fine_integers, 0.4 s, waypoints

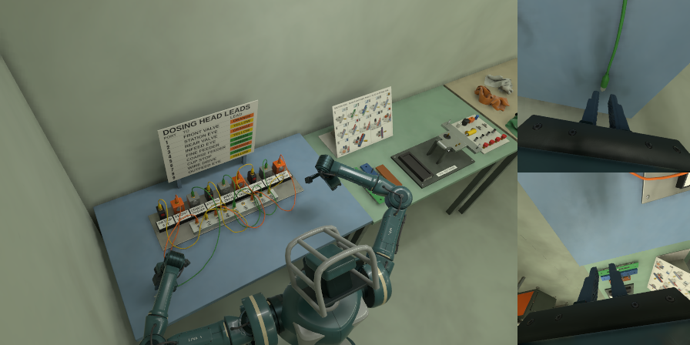R 491 -309 209, 6 -42 -91, 99 12 1, 20. L 338 502 51, -5 41 -91, -99 -14 -1, 18. Base. Camera -259 411 1451, 57 -27 -77, -35 -93 7
49076,-30886,20923,18530,20791,-4001,1978,33845,50163,5089,-21323,18478,4447,1786,0,0,0

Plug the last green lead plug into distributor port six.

49077,-30886,20926,18530,20791,-3999,1978,34210,50011,1015,-21413,18392,4467,1786,7,4,0
